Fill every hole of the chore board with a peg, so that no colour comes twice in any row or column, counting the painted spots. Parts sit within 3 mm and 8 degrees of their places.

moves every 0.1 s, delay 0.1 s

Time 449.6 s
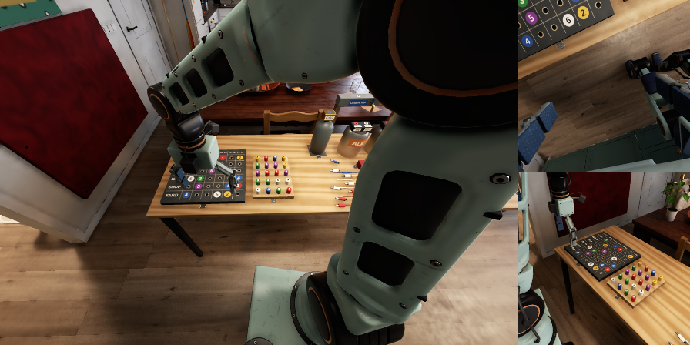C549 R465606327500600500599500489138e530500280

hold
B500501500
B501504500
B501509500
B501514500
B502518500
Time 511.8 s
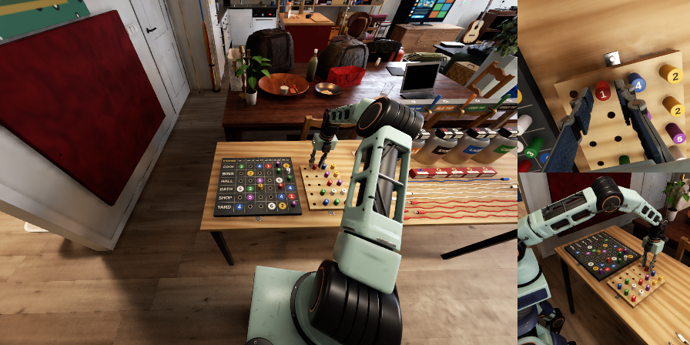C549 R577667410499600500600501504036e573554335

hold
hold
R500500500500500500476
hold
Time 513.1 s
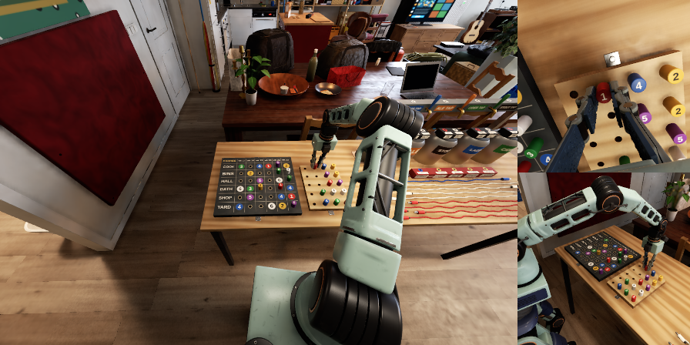C549 R577665410500600500600500504021e572552334

R475473497
R462480496
R454489495e481485499
R450497494e480490501
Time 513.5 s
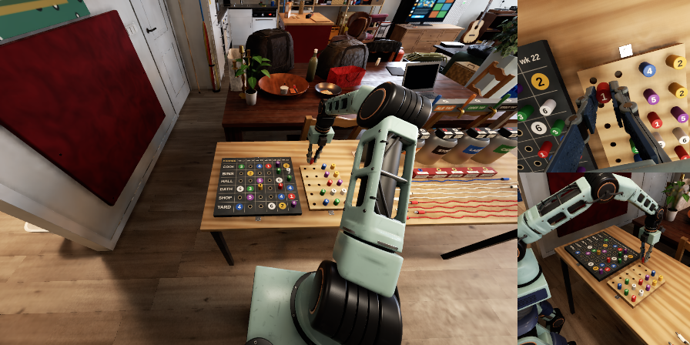C549 R567654409500600501600500504021e567544331

R449499494e478492502
R448500494e477493502
R449499495
R450500495
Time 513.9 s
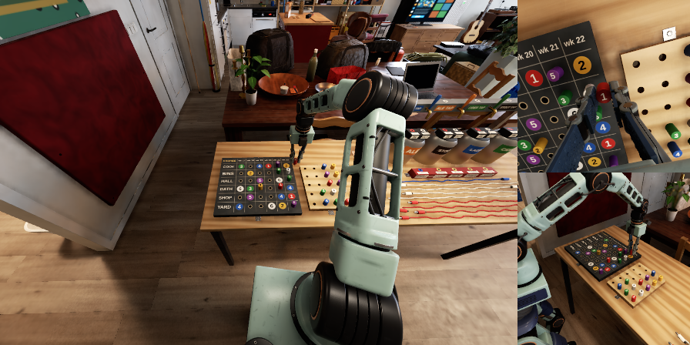C549 R542653406500600500600500504021e555539332

R449500494
R449501494
R450501495
R454505495
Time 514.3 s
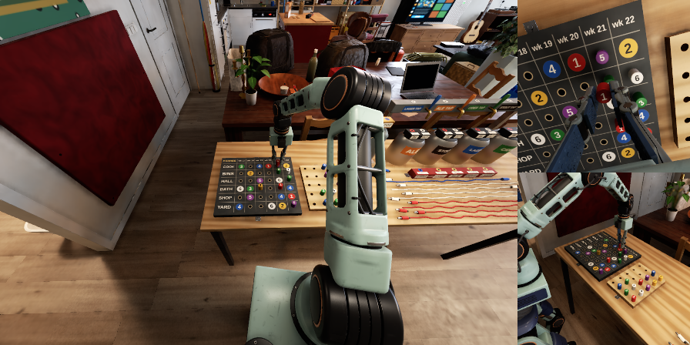C549 R520654403500600500600500504021e543538333

R459510496
R471515497
R482518498
R491517499
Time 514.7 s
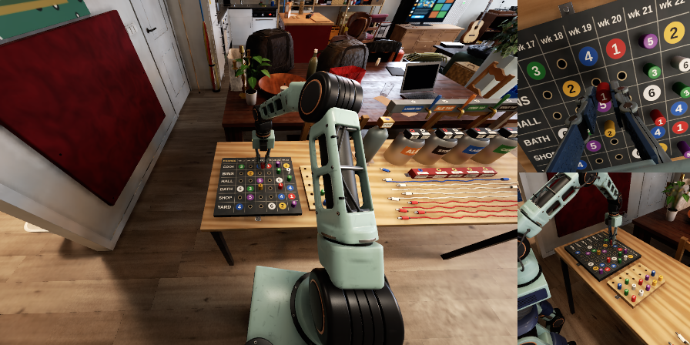C549 R504658401500600500600500504021e535542335

R497512500
R499507500
hold
hold
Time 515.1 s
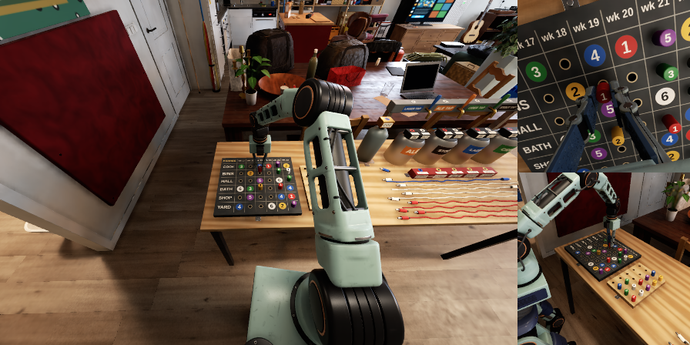C549 R502663401500600500600500504021e534544336

hold
R500502500
R499505499
R499509499
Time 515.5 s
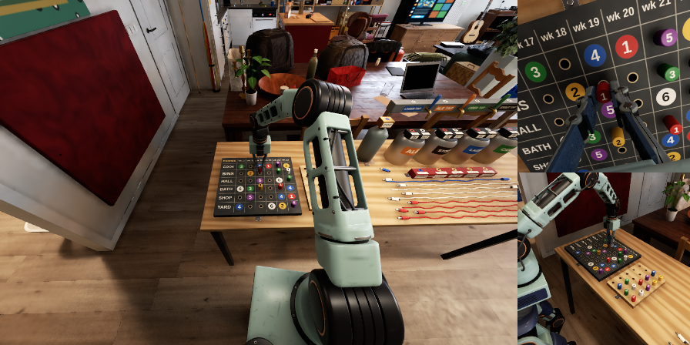C549 R502664401500600500600500504021e534545336

R500511500
R500509500
R500506500
R500504500
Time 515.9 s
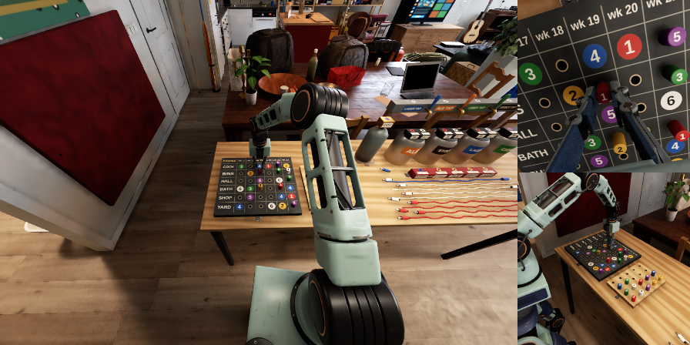C549 R502668400500600500600500504021e534546337

hold
hold
R501501500
R501500500
hold
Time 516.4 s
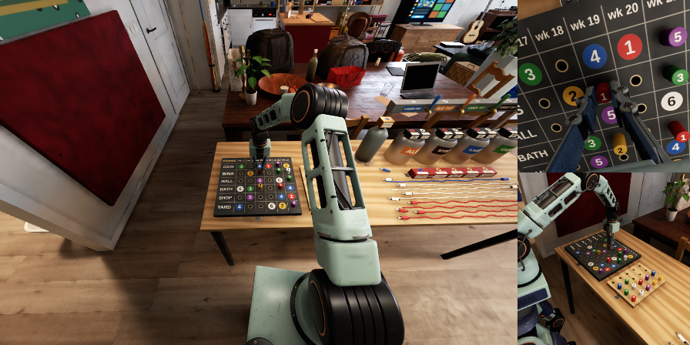C549 R502668401499600500600501504021e534547337

R501501500
Re502502501
hold
hold
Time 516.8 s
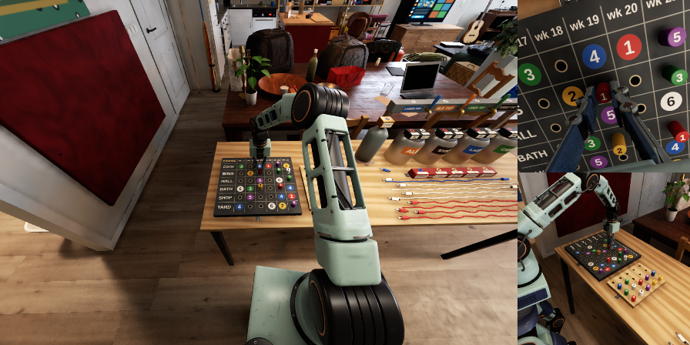C549 R502668401500600500600501504021e534547337

hold
R500501500500500499515
hold
R500500500
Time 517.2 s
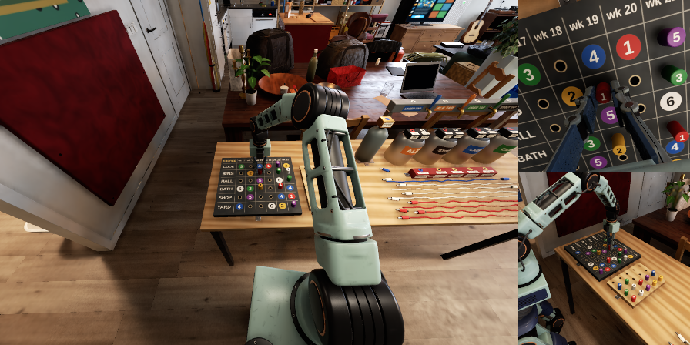C549 R502668400500600500600500504032e534547337

R499497500
R499494500
R500490500
R502483500
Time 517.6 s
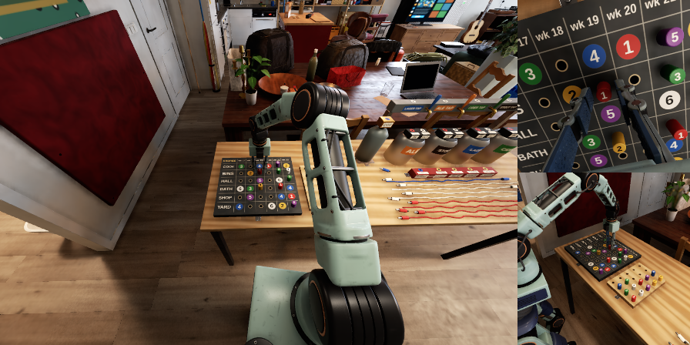C549 R502666400500600500600500504036e534545337

R505476498
R518475492
R532480486
R542488482
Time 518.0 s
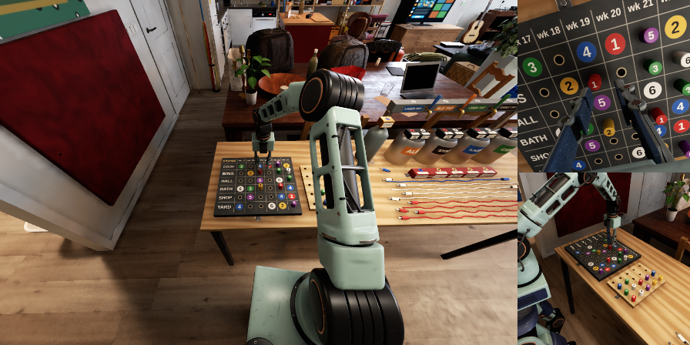C549 R508657398501600500600499504036e537539333

R546495480
R548499480e531484486
R548500480e530487486
R548500479
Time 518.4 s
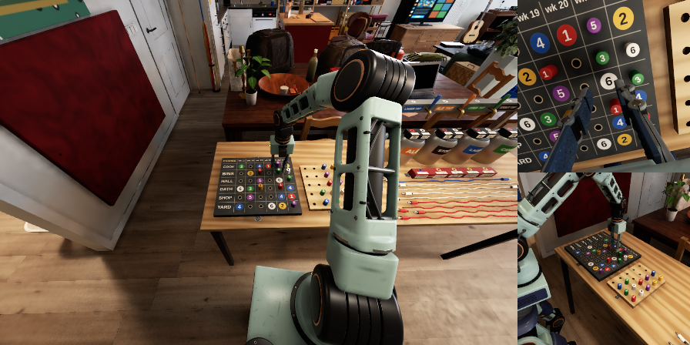C549 R531655389500600501600500504036e552529325

R547500479
R547500480
R548500479
R548500479499500501500
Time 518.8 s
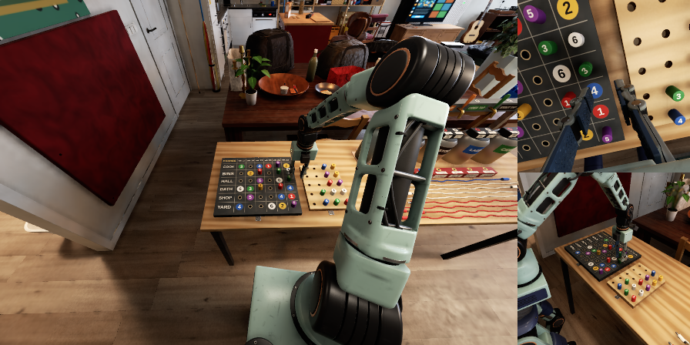C549 R549655381500600500600500504036e560525320

R547500480
R546503480
R542506481
R534514485
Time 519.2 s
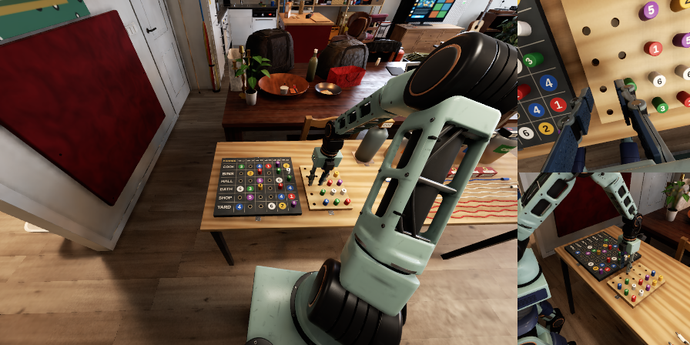C549 R570656373499600500600501504036e570523313

R524522489
R512524494
R503522499
R499516501
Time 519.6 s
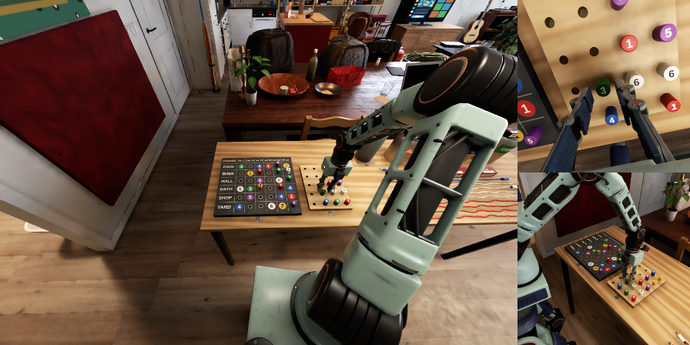C549 R578666369499600500600501504036e577528315

R500509500
hold
R500501500
hold
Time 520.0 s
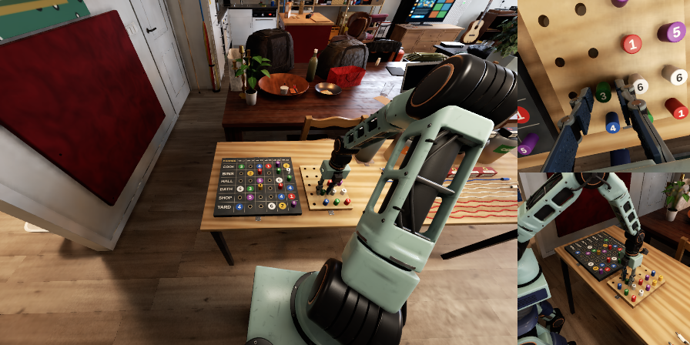C549 R579668369500600500600500504036e577529316

hold
R500500500500500500476
hold
hold
hold
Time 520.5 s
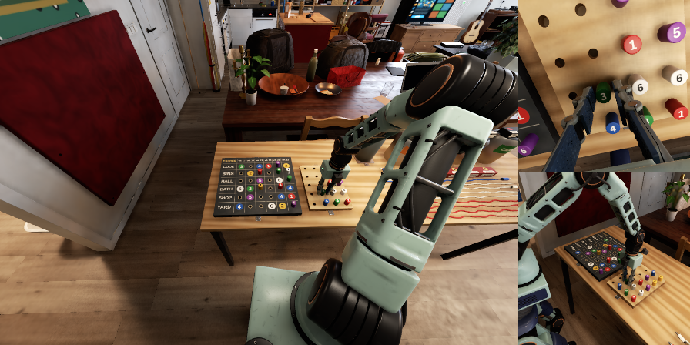C549 R579668369500600500600500504021e577529316

hold
hold
R500499500
R500495500
R499490500
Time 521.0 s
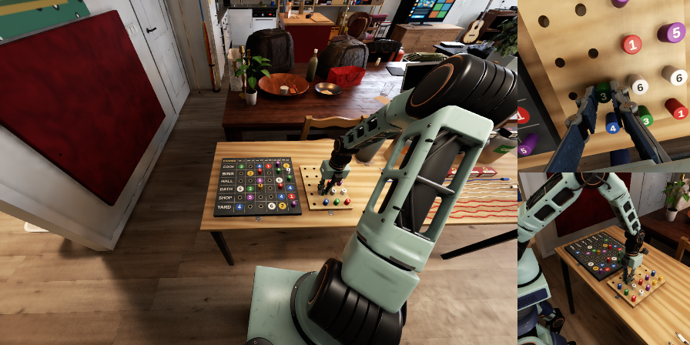C549 R579668369500600500600500504021e577529316

R498482500
R495476499
R483473496
R468475493e483480487
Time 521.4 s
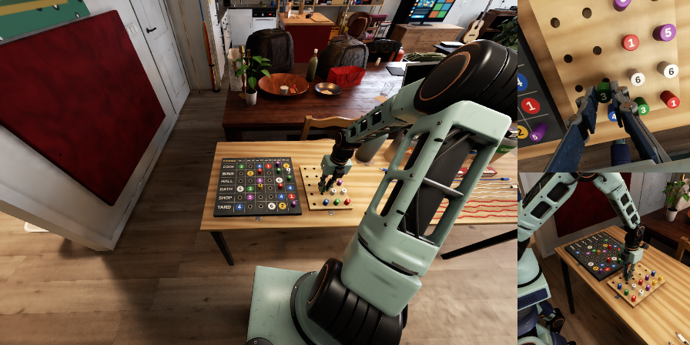C549 R575658368500600500600500504021e573522310

R457484490e479484491
R451494489500500500500e476488497
R449499489
R449500489
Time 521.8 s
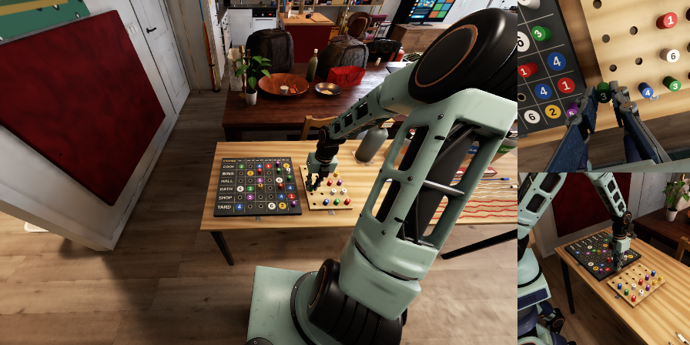C549 R555654363500600500600500504021e563516308

R450500488
R449500488
R448500488
R449500489
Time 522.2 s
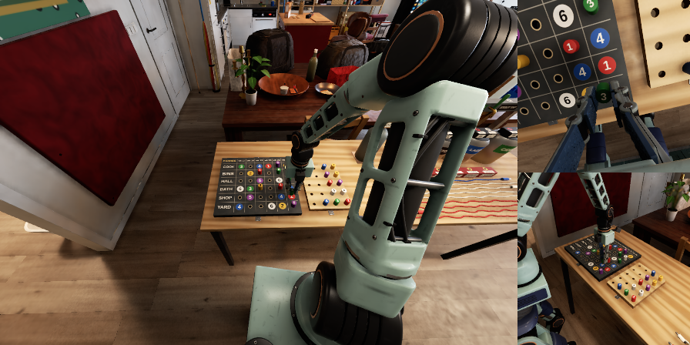C549 R532654357500600500600500504021e551514309

R450500489
R452502489
R456508490
R464514492
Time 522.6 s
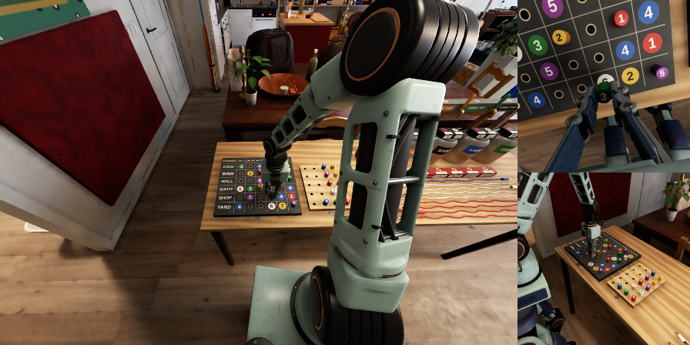C549 R512655352500600500600500504021e539514310

R476517495
R487518497e491511513
R495515498e496509510
R499510500e498506506
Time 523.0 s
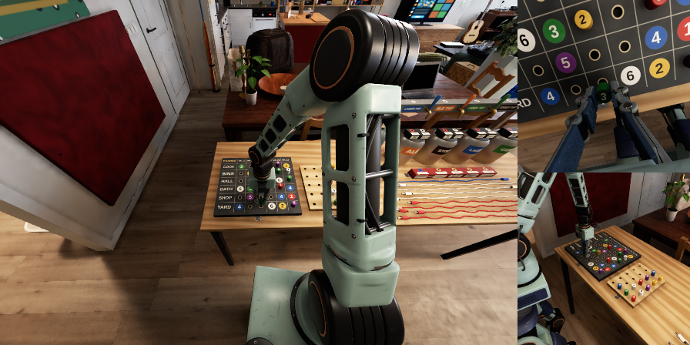C549 R504662350500600500600500504021e534518315

R500504500e499503503
Re499500501
hold
hold
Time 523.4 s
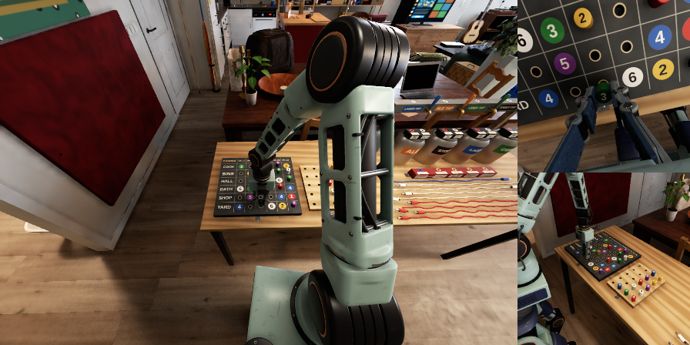C549 R504664351500600500600500504021e533519316

R500502500
R500505500
R500508500
R500509500
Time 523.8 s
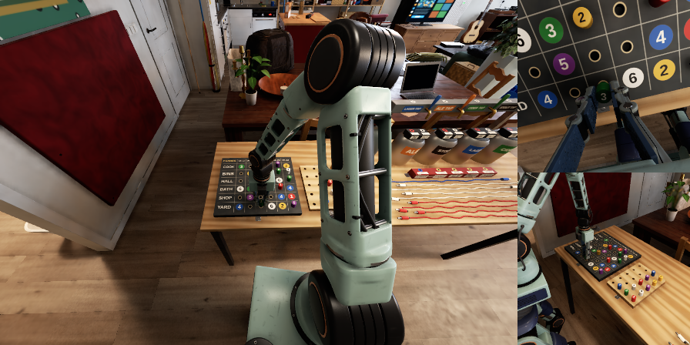C549 R504666351500600500600500504021e533520317

R500509499
R500507500
R500504500
hold
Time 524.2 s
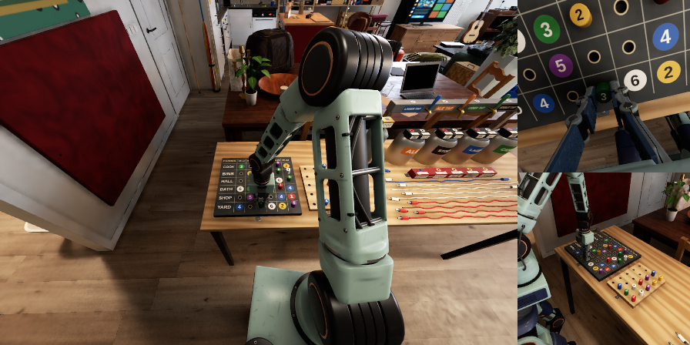C549 R504669350500600500600500504021e531522319

hold
R500500500500500500515
R500499500
hold
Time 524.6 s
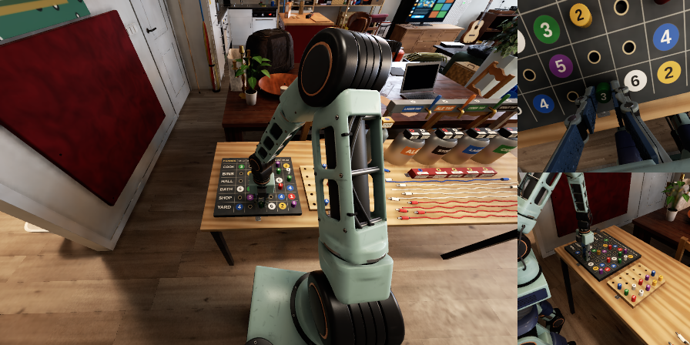C549 R504668350500600500600500504032e531522318

R500498500
R500495500
R500490500
R502482501
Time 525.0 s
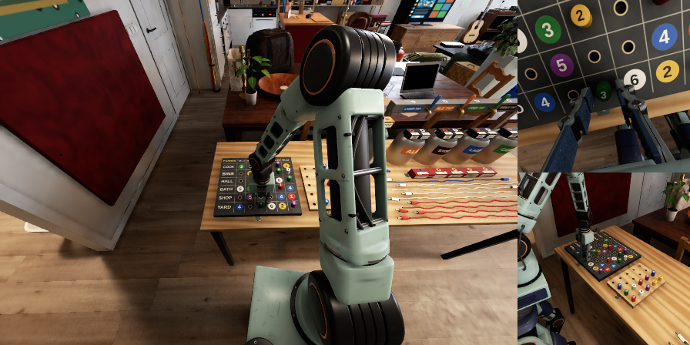C549 R504666350500600500600500504036e532520317

R506475503
R519476510
R533481517
R543489522
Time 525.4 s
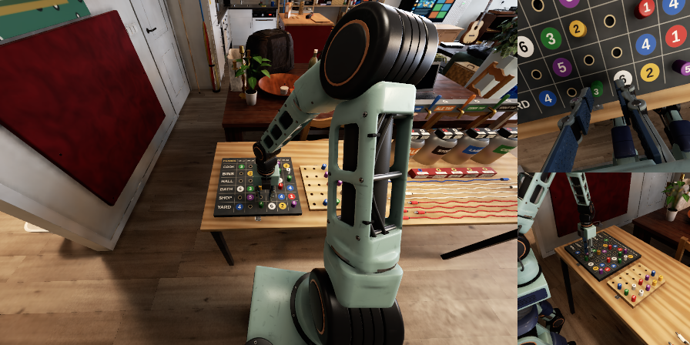C549 R512656355500600500600500504036e540515312

R546496524
R546500525
R546500524e528509506
R547500524
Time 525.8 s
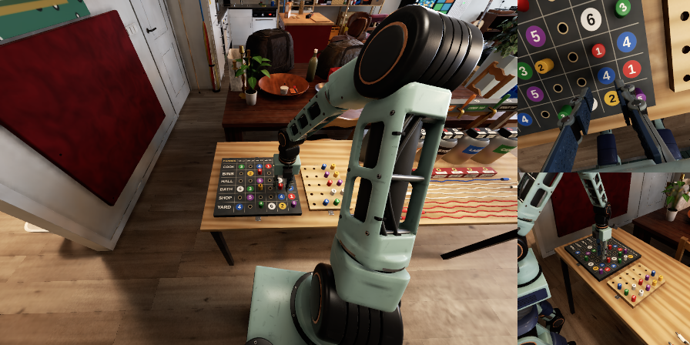C549 R533655366499600500600501504036e553518314

R547500524
R548501524
R547501524
R547500524
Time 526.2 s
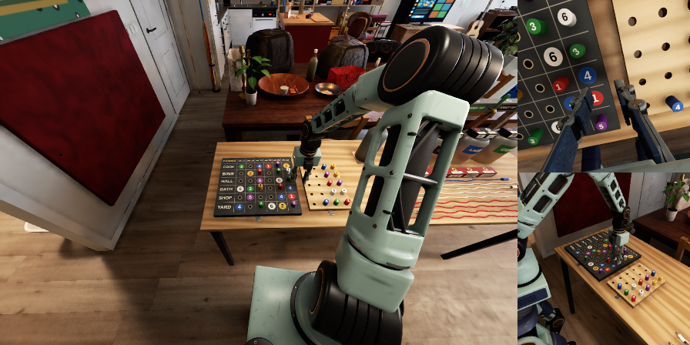C549 R551655375499600500600501504036e561522316

R547500525
R546501524
R547501524
R546502524
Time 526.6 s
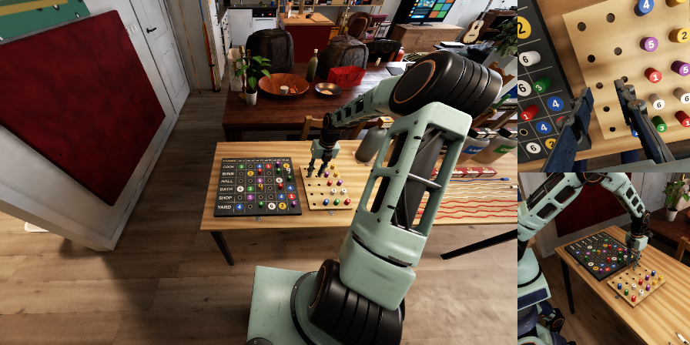C549 R571655387499600500600501504036e571529319

R544505523
R535513519
R524521513500500499500
R513524507
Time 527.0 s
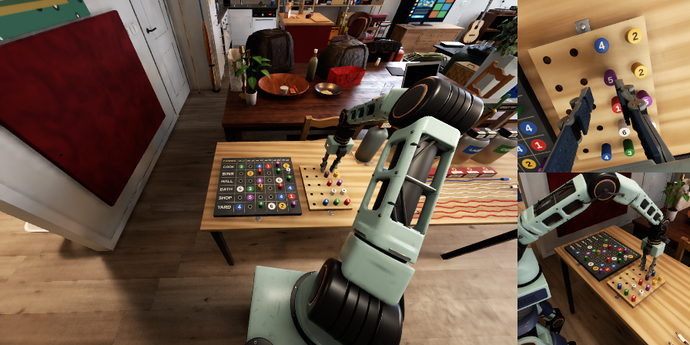C549 R588659396499600500600501504036e579539323

R504522502e505514505
R500516500
R499510500
R500504500
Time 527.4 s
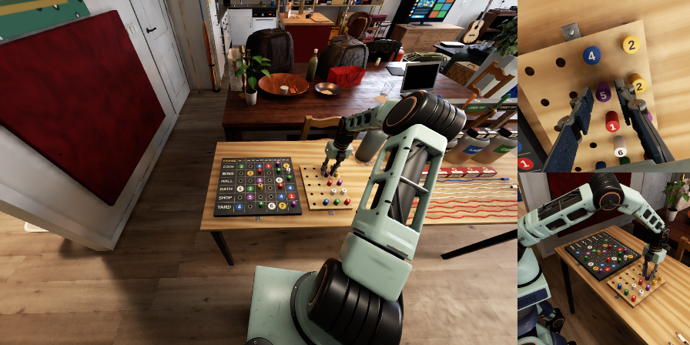C549 R590667397500600500600500504036e581547327

hold
R500500500
hold
R500500500500500500476
hold
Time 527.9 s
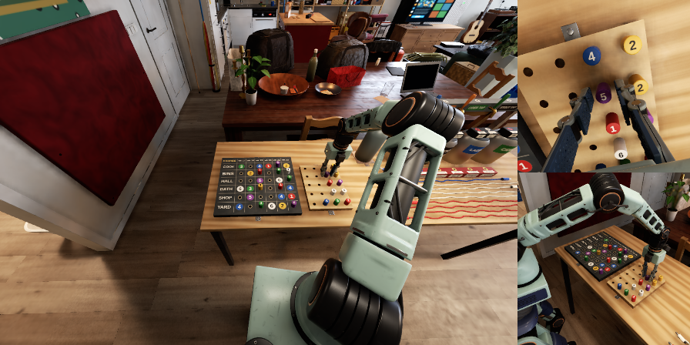C549 R590668397500600500600500504036e581547327

hold
hold
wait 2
R500499500
R500496500
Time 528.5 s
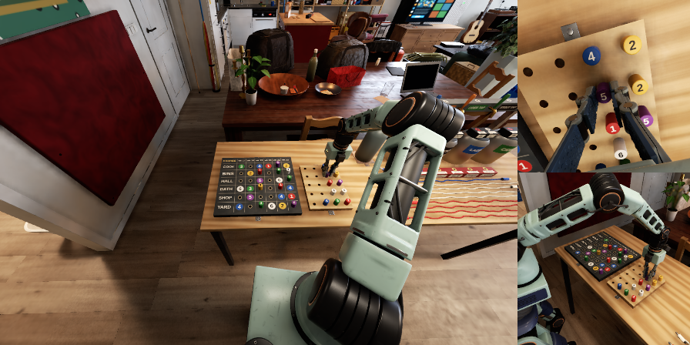C549 R590668397500600500600500504021e581547327

R499491500
R498482500
R495474499
R483473495
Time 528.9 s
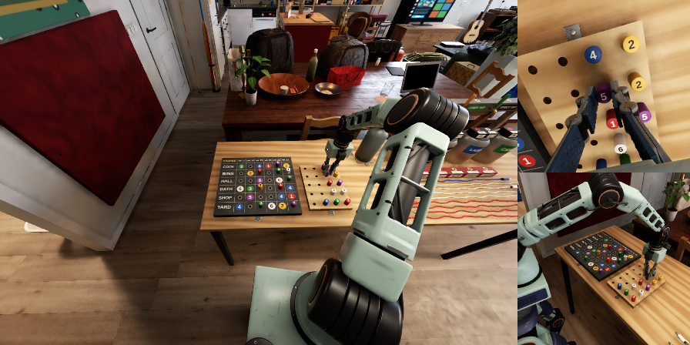C549 R589664397500600500600500504021e581544325

R468476491
R456484489
R451493488
R449499487
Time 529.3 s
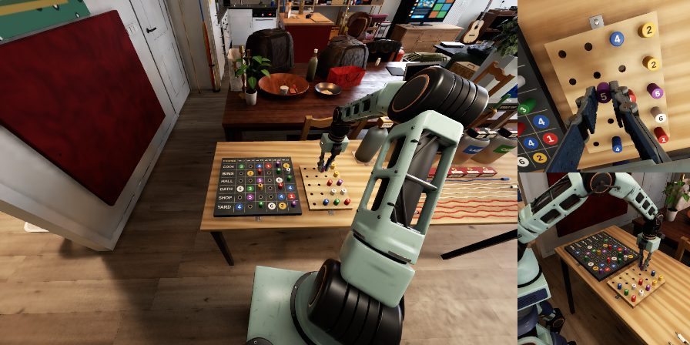C549 R575653393500600500600500504021e572532321

R449500487
R450500487
R450500487e480490498
R449500487e480491499
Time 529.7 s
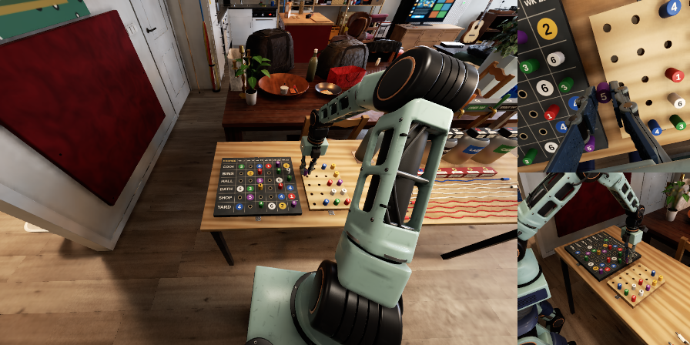C549 R555653387500600500600500504021e563528321

R450500487e477492499
R450501487e476494500
R451502487e477496501
R457507489
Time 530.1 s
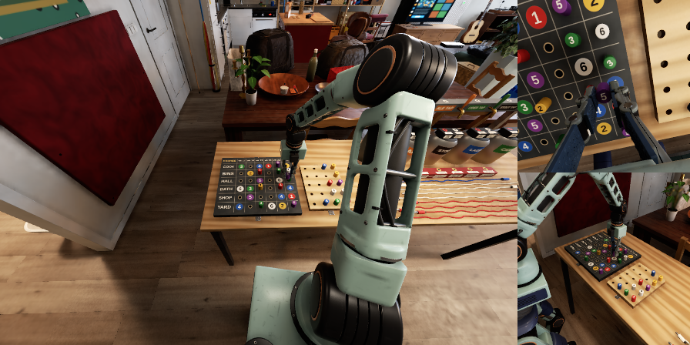C549 R530654380500600500600500504021e550524321

R465513491
R476518493
R486519496
R494515499
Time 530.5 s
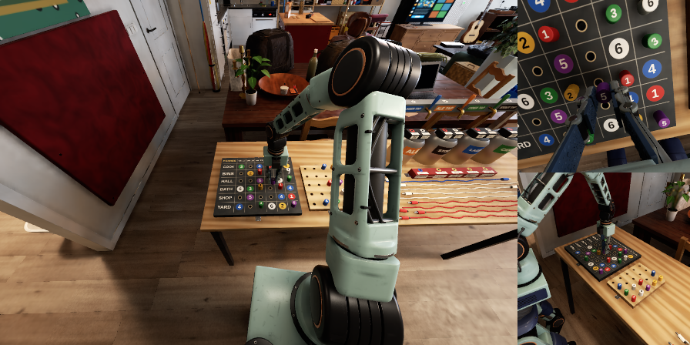C549 R517660376500600499600500504021e544527324

R499509500501500500500
R500504500
hold
hold
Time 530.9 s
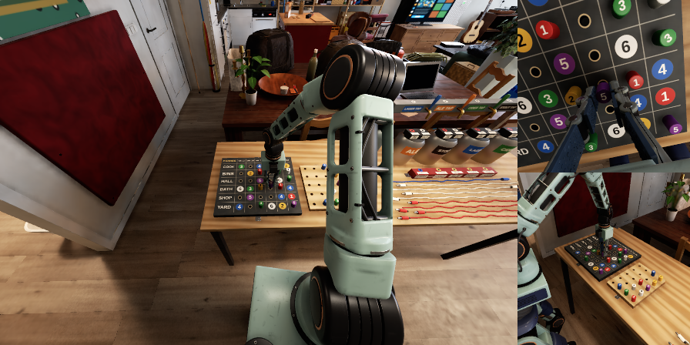C549 R516663376500600500600500504021e543528325

hold
R500502500
R500505500
R499509500
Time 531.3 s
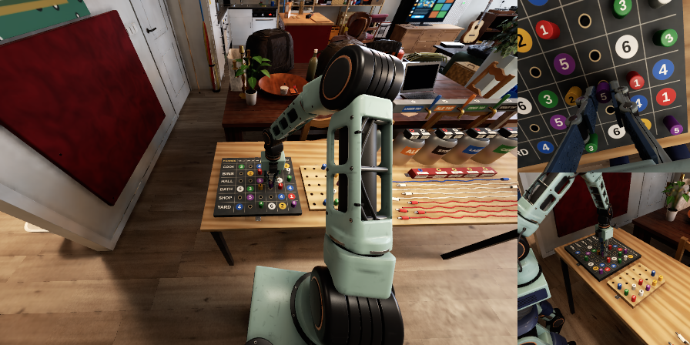C549 R516664376500600500600500504021e543528325

R500510500
R500509500
R500507500
hold
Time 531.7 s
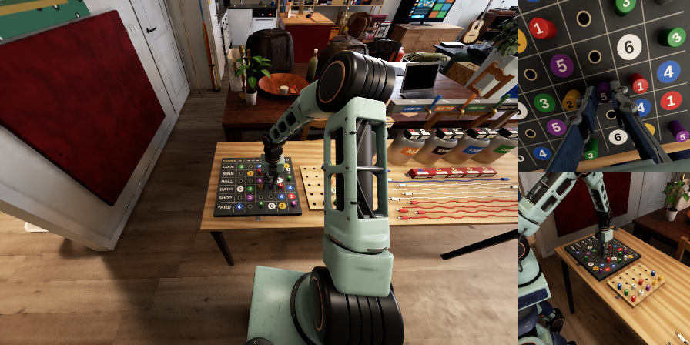C549 R515668376500600500600500504021e542531327

hold
R501501500500500500515
hold
R500500500
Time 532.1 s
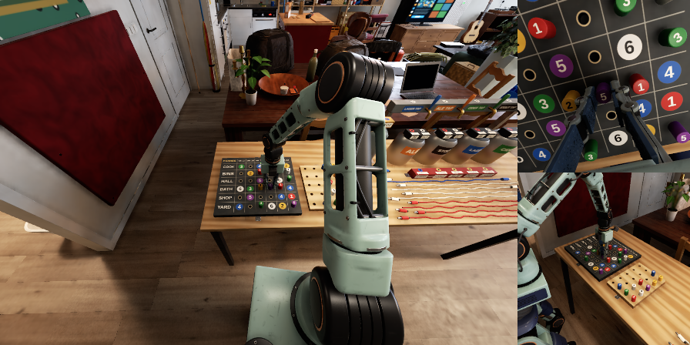C549 R516668376500600500600500504028e542531327

R500498500
R500494500
R501489500
R503481499
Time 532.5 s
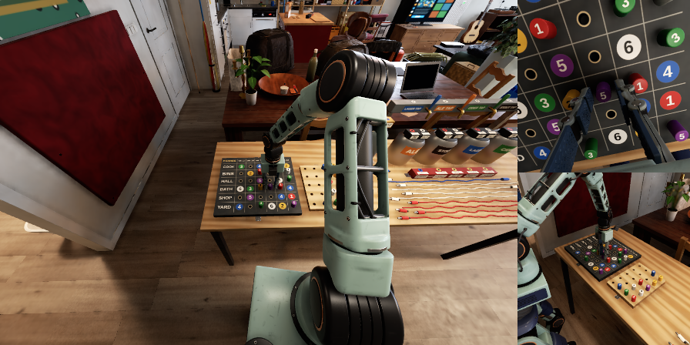C549 R516666376500600500600500504036e542529326

R507474497
R522475492
R538481487
R549490484
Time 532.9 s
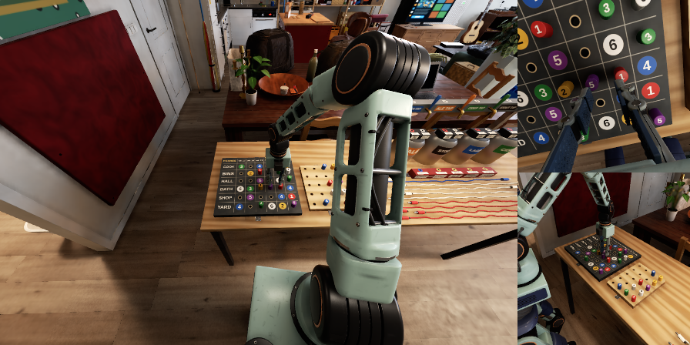C549 R525656373500600500600500504036e548522319

R551496482
R551500482
R552500482e529495484
R552500482e529496484
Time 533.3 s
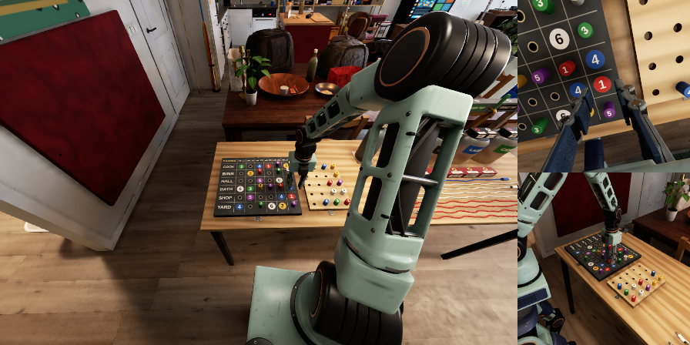C549 R548655366500600500600500504036e560518311

R553500481e526497484
R551501482e523498485
R548504483
R542512486
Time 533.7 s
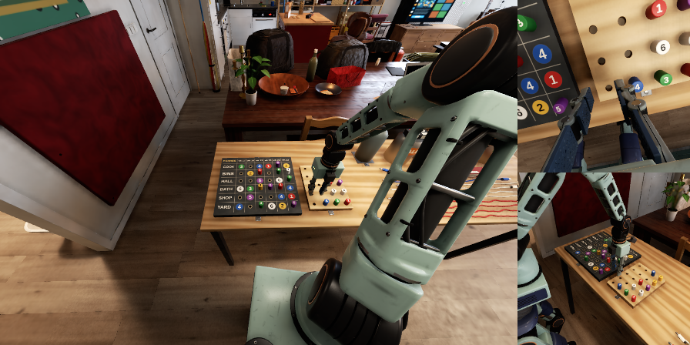C549 R570656358500600500600500504036e571517304

R532520489
R516524495
R504523498
R500517500
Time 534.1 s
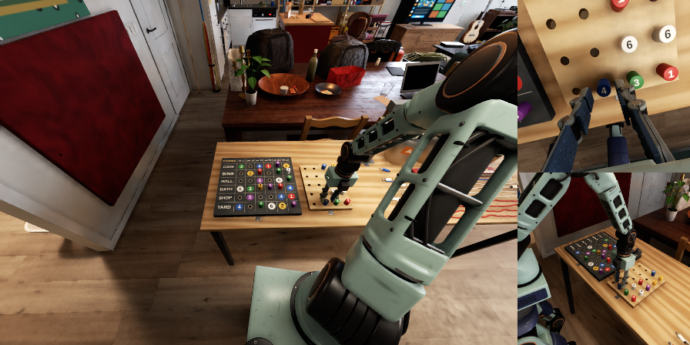C549 R579665355500600500600500504036e577522308

R500510500500500500500
R500504500
hold
hold
